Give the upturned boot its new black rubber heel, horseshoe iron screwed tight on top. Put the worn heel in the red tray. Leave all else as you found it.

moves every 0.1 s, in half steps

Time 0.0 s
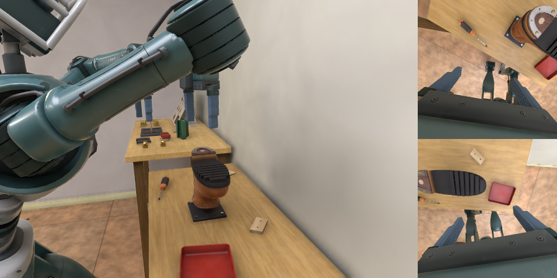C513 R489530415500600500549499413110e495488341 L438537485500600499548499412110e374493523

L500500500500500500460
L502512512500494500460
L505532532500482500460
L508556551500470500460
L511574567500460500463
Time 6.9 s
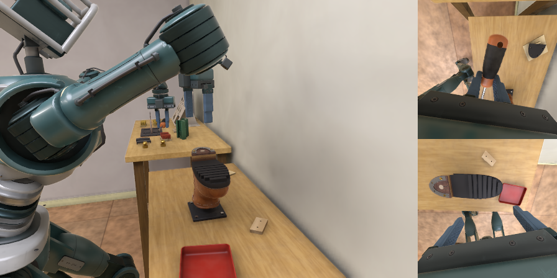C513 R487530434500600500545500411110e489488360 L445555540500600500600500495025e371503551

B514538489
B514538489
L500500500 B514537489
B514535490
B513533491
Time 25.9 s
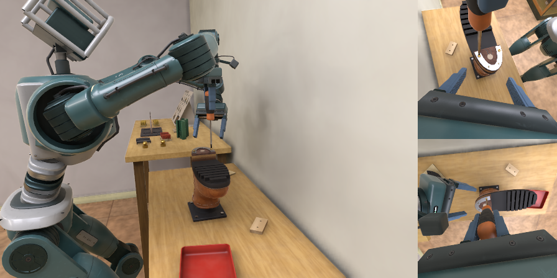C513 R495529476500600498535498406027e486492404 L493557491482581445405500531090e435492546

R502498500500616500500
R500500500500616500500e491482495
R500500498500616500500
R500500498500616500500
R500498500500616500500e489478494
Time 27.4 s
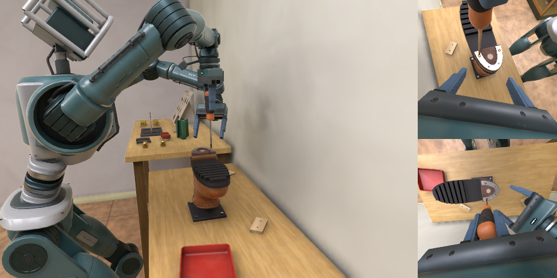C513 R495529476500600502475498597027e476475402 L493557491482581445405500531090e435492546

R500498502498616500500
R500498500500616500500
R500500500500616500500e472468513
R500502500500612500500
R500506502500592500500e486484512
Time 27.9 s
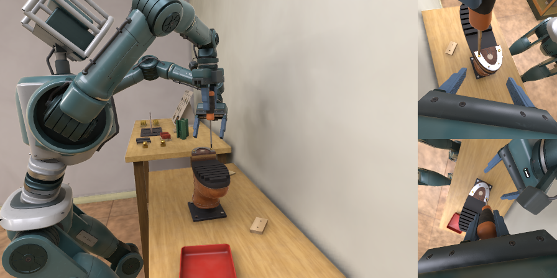C513 R495529476502600501569498572027e469467405 L493557491482581445405500531090e435492546

R500510500500560502500e503502504
R500508500500492502500e515516496
R500504500500430500500
R500504500500394500500
R500504498500388500500
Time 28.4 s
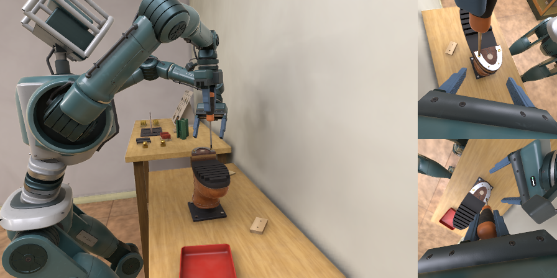C513 R495530476501600501549498587027e473470403 L493557491482581445405500531090e435492546

R500504498500386500500
R502504498500386500500
R502504498500386500500e521528495
R502504498500386500500
R502504498500386500500
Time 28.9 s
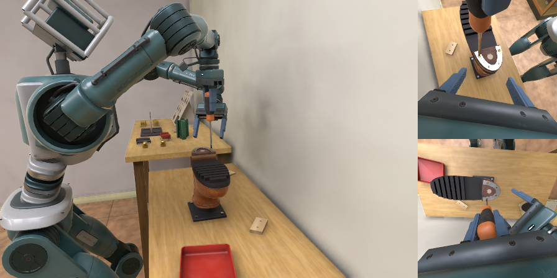C513 R495530476499600502444498583027e479478402 L493557491482581445405500531090e435492546

R502504498500386500500e512520500
R502504498500386500500
R500504498500384498500e510516502
R502504498500384498500
R502504498500386500500
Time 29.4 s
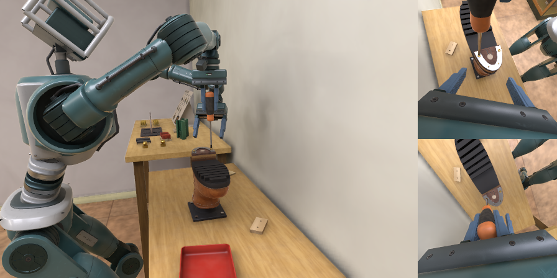C513 R495530476498600501400498507027e482483402 L493557491482581445405500531090e434492546

R502504500500388500500
R502504500500386500500e511520506
R502504500500386500500
R502504500500386498500
R502504500500386498500
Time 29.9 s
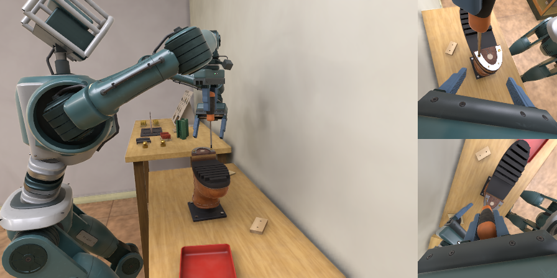C513 R495529476499600499448498414027e485488403 L493557491482581445405500531090e435492546

R502504500500386500500e509518503
R502504500500386500500
R502504500500386500500
R500506500500386500500
R500506500500394500500e506514499
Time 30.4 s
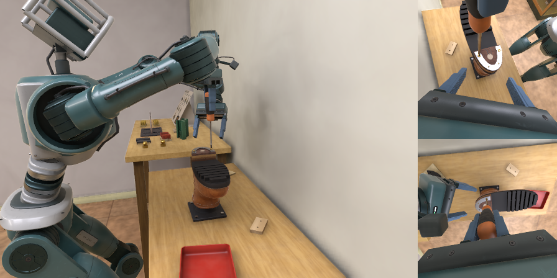C513 R495529476501600498544498410027e487493405 L493557491482581445405500531090e435492546

R500506500500430500500
R502506500500470500500
hold
hold
R502498500
R500494500500506500500e491482497
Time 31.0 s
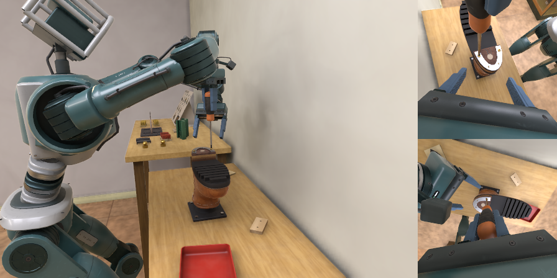C513 R495529476501600498562498421027e487493405 L493557491482581445405500531090e435492546

R500492498500546500500e487470496
R500494498500588500500e487470496
R502498500500610500500
R502500500500614500500
R500500500500616500500e489480496
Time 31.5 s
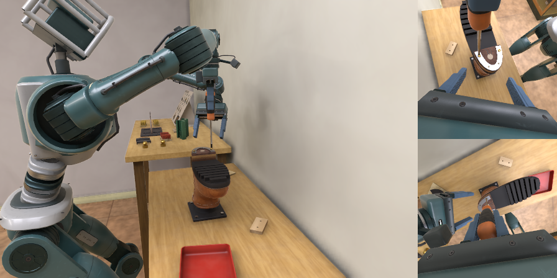C513 R495529476500600498494498400027e484487404 L493557491482581445405500531090e435491546

R500498498500618500500
R500498498500618500500
R500500500500616500500e487478496
R500500500500614500500
R498498500500616500500
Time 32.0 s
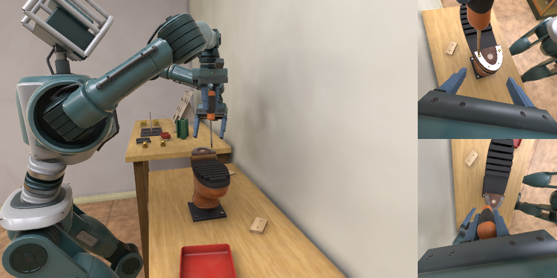C513 R496529476498600499416498446027e481482403 L493557491482581445405500531090e435492546

R498500500500616500500e483476497
R500500500500616500500
R500498500500616502500
R500498500500616502500
R500500500500616500500
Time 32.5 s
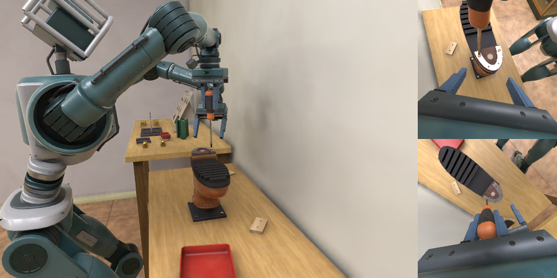C513 R495528476498600501416498555027e477476402 L493557491482581445405500531090e435492546

R498500500498616500500
R498500500498616500500
R500500500500616500500
R500498500500616500500e473468508
R500498500500616500500
